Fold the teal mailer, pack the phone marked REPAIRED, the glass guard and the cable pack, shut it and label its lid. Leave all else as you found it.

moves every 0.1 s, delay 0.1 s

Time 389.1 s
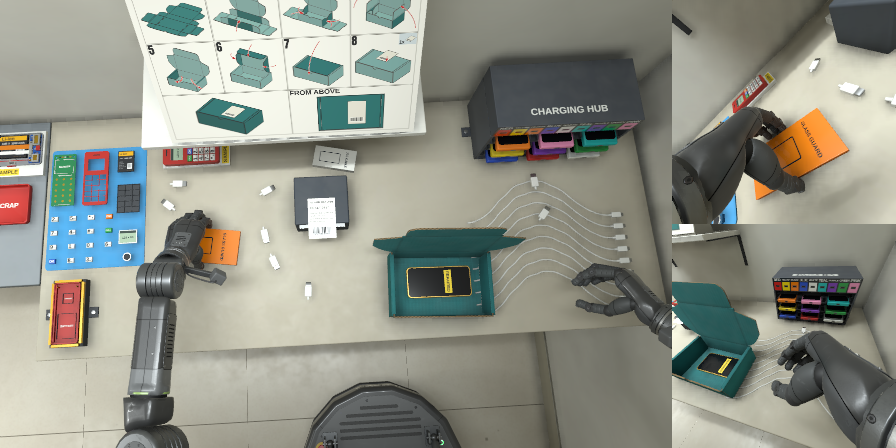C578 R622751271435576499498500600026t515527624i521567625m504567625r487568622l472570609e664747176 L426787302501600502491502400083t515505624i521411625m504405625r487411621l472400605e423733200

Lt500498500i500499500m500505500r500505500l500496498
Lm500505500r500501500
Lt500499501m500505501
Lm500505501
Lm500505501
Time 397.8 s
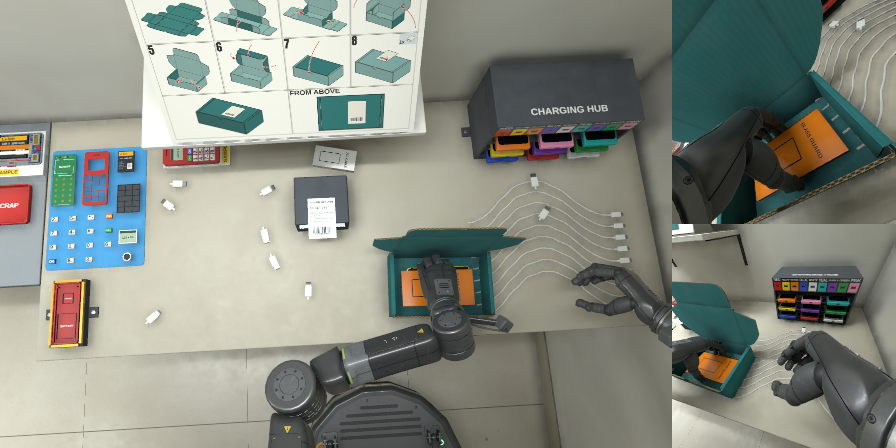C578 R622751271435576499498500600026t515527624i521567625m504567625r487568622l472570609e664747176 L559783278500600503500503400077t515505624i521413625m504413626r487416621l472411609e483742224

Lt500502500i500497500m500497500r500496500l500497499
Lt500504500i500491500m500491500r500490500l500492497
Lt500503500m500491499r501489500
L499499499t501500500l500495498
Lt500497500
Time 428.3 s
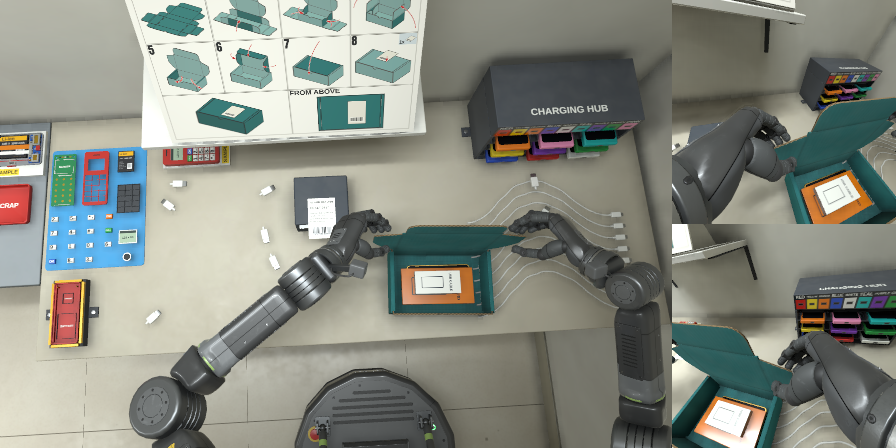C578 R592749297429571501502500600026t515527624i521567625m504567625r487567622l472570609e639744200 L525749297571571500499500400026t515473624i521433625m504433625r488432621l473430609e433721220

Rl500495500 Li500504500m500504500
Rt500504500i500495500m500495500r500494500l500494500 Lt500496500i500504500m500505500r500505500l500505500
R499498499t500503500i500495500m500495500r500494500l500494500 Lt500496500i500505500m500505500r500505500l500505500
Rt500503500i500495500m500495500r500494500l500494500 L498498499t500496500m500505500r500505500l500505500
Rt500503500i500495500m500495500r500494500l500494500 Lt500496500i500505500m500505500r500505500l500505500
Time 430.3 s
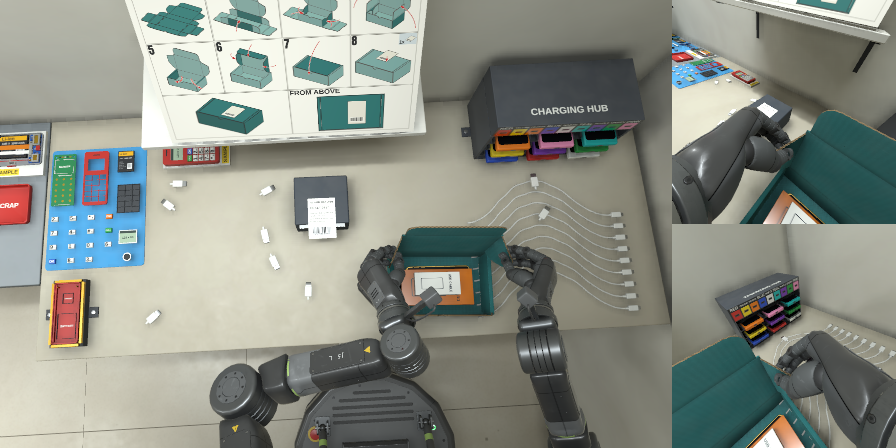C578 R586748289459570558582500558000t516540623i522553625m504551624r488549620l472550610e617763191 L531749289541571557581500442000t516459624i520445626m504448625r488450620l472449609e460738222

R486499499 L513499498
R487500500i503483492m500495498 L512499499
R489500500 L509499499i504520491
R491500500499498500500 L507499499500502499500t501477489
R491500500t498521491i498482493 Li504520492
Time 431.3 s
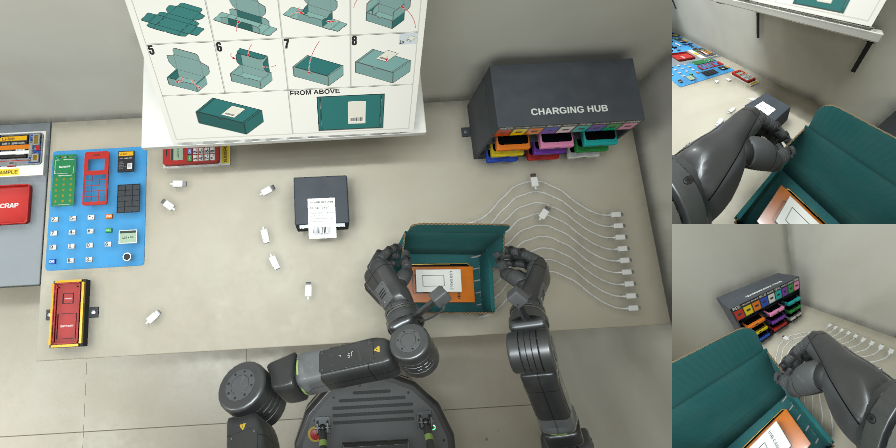C578 R583748289461571559583499556000t517542623i517558626m503553625r488548620l472550610e614763193 L534748289540571558582500443000t520457623i520442627m504447625r488451620l472449609e464739223

Rt497519491i501479492 Lt496479490i501521491
Rt493520490i495481492m500494497
hold
R490500500500496501500 L508499497500503499500t496480490m501508496
R490501501 L508500496500502499500
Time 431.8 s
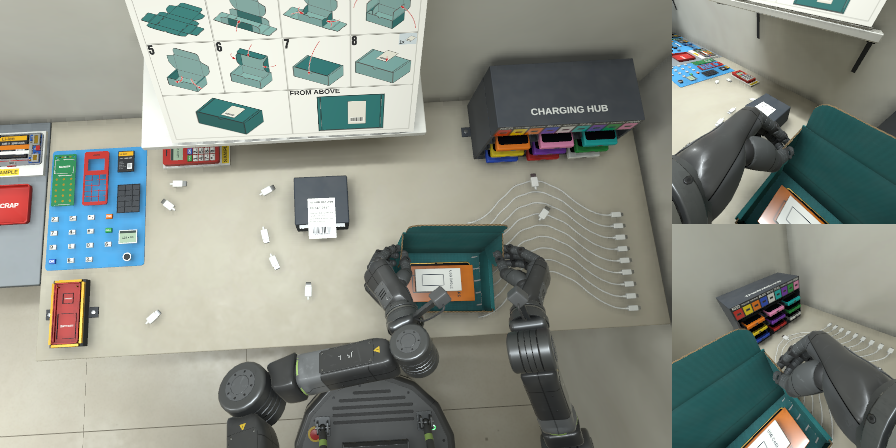C578 R583748289461571558583499556000t518541623i520558627m503552625r488548620l472550610e614763193 L534748289540571558582501443000t518457623i519442626m504446625r488451620l472449609e464739223

R490503498501496501500 L508502493501502499500
R490504493502496501500 L508503490502502499500t494480490
R491505487504496501500t494519491i500479492 L508504486504503499500
R491508484505496501500 L507507483505503499500e496506494
R492511482505496501500 L507510480506504499500e494508493
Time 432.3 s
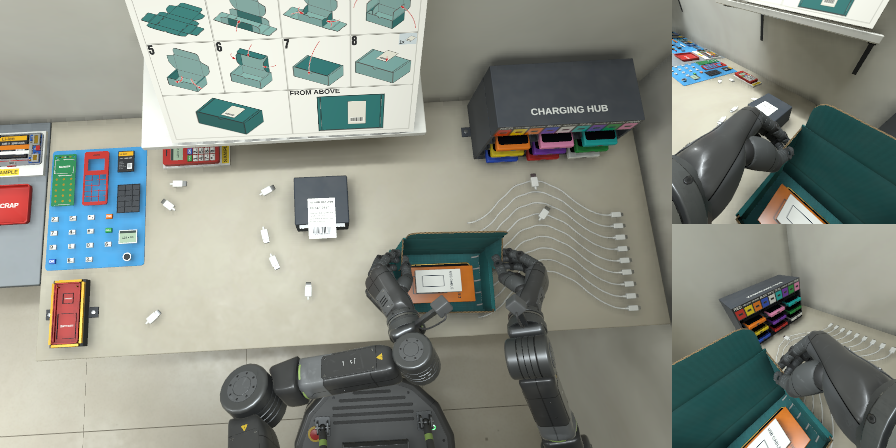C578 R583749287460568561582497557000t517541623i520558627m503553625r488548620l472550610e615764190 L534750286539568562583503444000t517458623i519442626m504446625r488451620l472449609e465740222

R492515481506497501500e508505467 L506513479506504499500e494510491
R492518481506497501500 L506517479506504499500e495513489
R491520482506496500500 L506519480506503500500e496512488
R492517487504496500500t494519491m501492496 L506517485504503500500
R492512494
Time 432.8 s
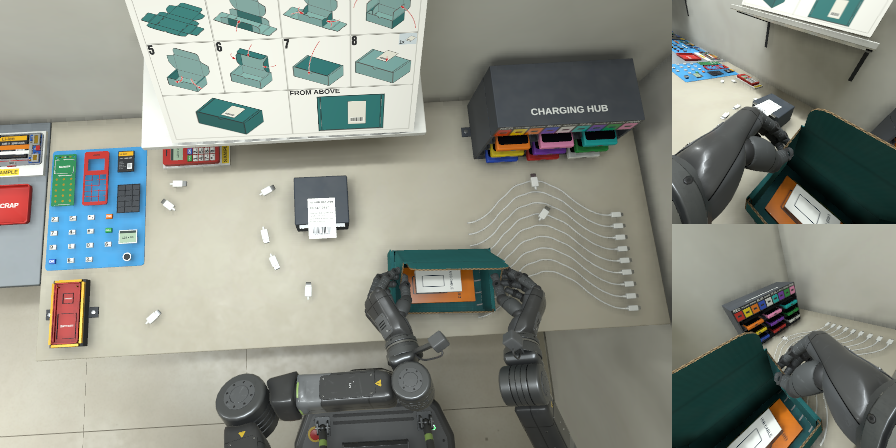C578 R583754278460560569582489557000t516541623i521559627m503553626r489548620l472550610e618767174 L534754277539560570583510445000t516458623i520442626m504446625r488451620l472449609e461745218

Lt495479490
hold
hold
R492510497500496500500 L506510494500503500500
R492516492502496500500 L506515488502502500500
R492520489503496500500 L505520486503503500500e500515486
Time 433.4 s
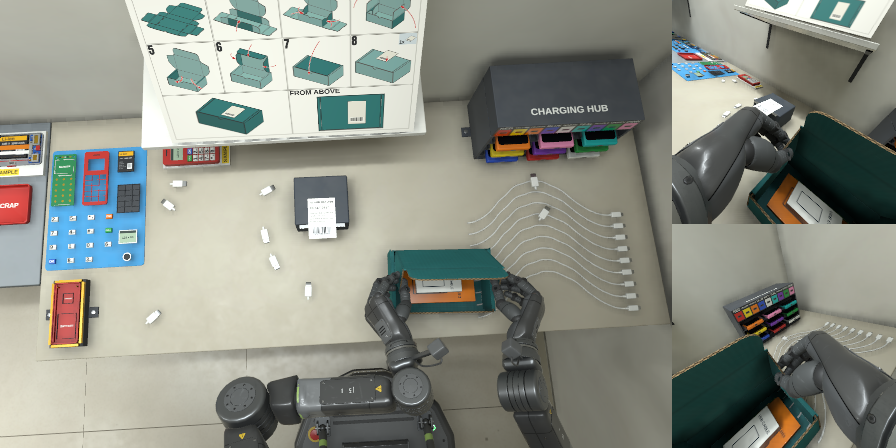C578 R583755277460558571582488557000t515540623i521559627m503553626r489548620l472550610e619767169 L534756276539558571583511446000t515459623i520442626m504446625r488451620l472449609e461746216

R492519491503497501500 L505519488504503500500e500518482
R492518494503497501500 L504519491503503500500e500517481
R493518495503497500500 L504518493503503500500e501514482
R493517497503497500500 L504517494502503500500e500512484
R493516498502497500500 L504516495502503501500e500511486
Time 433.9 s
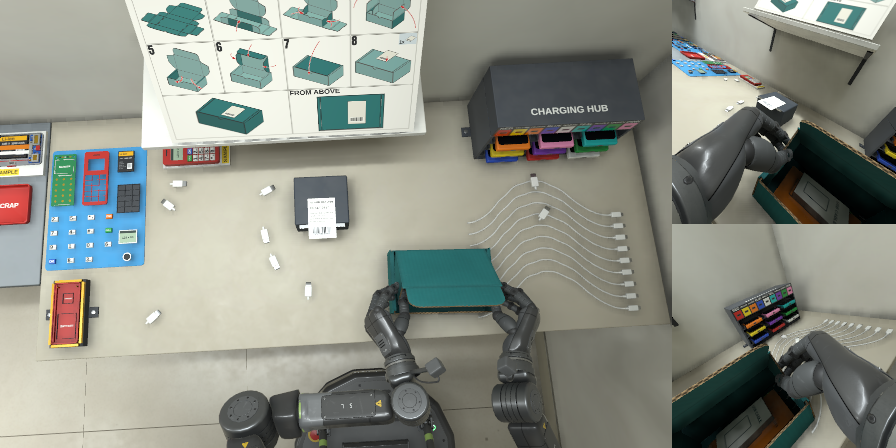C578 R583763272459552575581483556001t513539623i521558627m503553626r489548620l472550610e617767155 L534763271538551577583516447001t514460624i520442626m504446625r488451620l472449609e461754207

R493512500
R493508501t499520491i499478490m501493496 L503508499
hold
L503504500
Rt500521491i502475488
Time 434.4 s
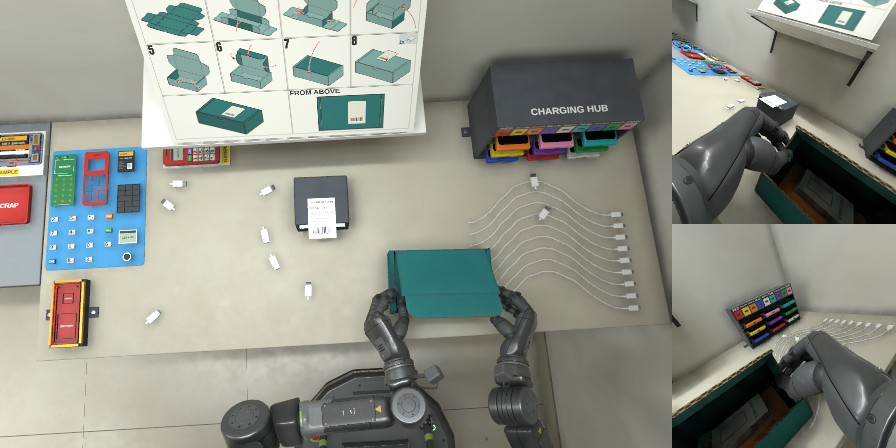C578 R583765271459550576581482556001t513539624i517557626m503552625r488548620l472550610e617767153 L534766270538549578583518448001t514460624i520442626m504446625r488451620l472449609e461756205

hold
Ri502477490m501494497 Lt498477490m500507497
Rt498522491i500478491
hold
Rt496522490i498479491m501496498
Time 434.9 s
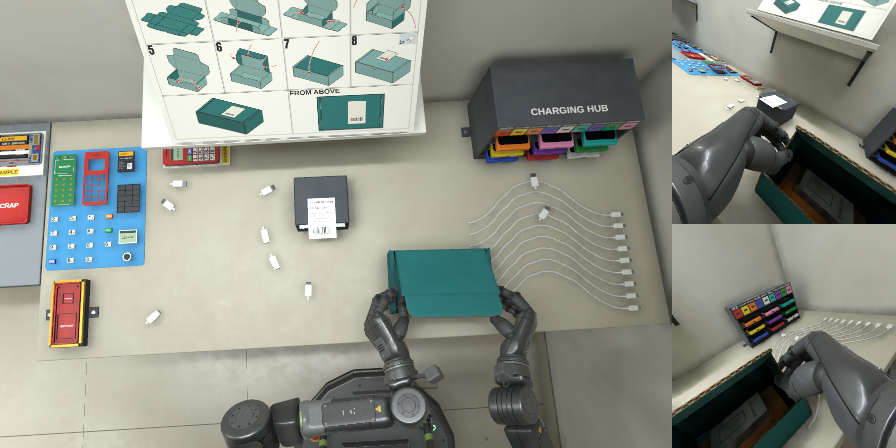C578 R584766271459550576581482556001t515538624i522557626m504551624r489548620l472550610e617767153 L534765270538549578583518448001t514460624i520442626m504447625r488451620l472449609e461756205

hold
Rt496516494i498484494m501497499 Lt498479491m501505497
R496501501t500505498i504494498m500498499 Lt498483493i500518493m501504498
R499500501498498500500t502499500i505501500m500499499l500501500 L503503500t498485494i500516494m500503498
R499499502t501499500i502501500m499500499r500501500l500502500 L502503500497503500500t498487496i500515495m500503499r500499501
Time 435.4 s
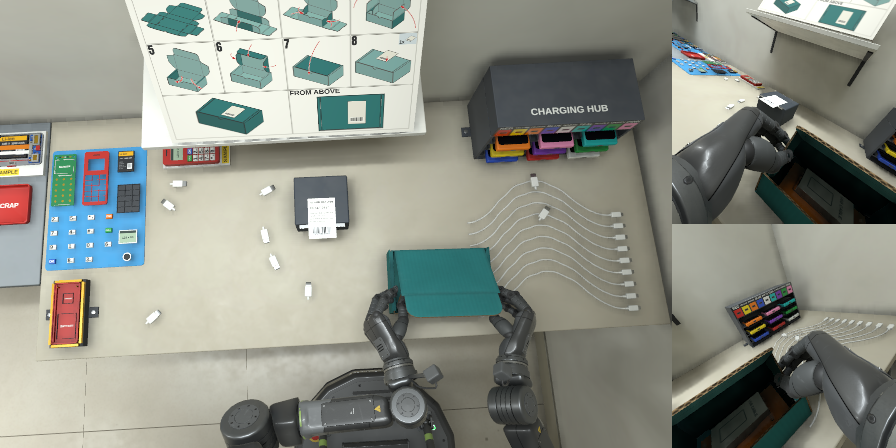C578 R583766271459551576581482556001t516539624i521558627m504552625r488549620l472550610e617767153 L534765270538549578583518448001t514460624i520442626m504447625r488451620l472449609e461756205

Rt500498500i501502500m500502500r500502500l500503500 Lt497488496i499514495
Rt499498500i501502500m500503500r500503500l500503500 L502503500t498489496m500501500
R498499501499499500500t499494500i502505500m500508501r500508500l500507500 Li499513496
R500497496493499500500t499489500i500511499m500512500r500510500l500517500 Lt498489496r500501500
R502493490485499500500t499484500i500515498m500515500r500515501l501517500
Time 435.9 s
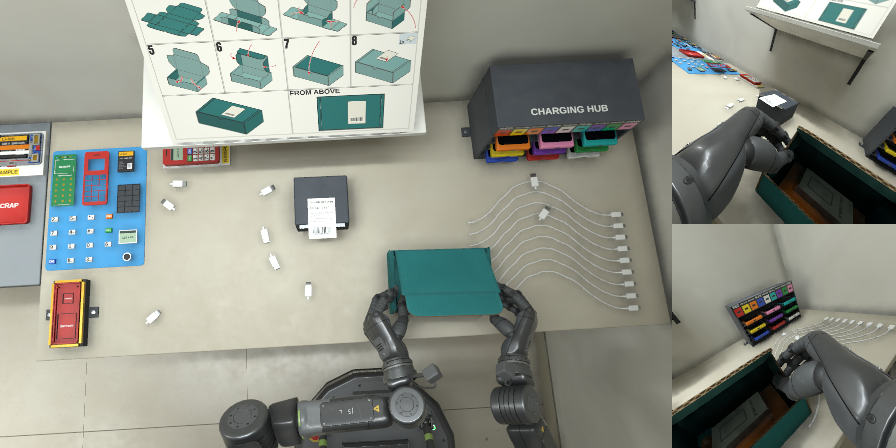C578 R583765271458552574580483557009t517535624i523563627m504555624r488552620l472554609e618767154 L534765270539550577583517447002t515462625i521442627m504448625r488450621l472449609e460756205

R503488483480498500500t499486500i498514497m500513500r499518501l500515500 Lt498490497i499512496m500502499
R506485478479497499500t499492500i498506499m500511501l501510500
R516486479479491499500i498500500r499509501l500508500e538480518
R529488485481485499500t500499500i499497501e556466512
R545492497485479500500r500502500
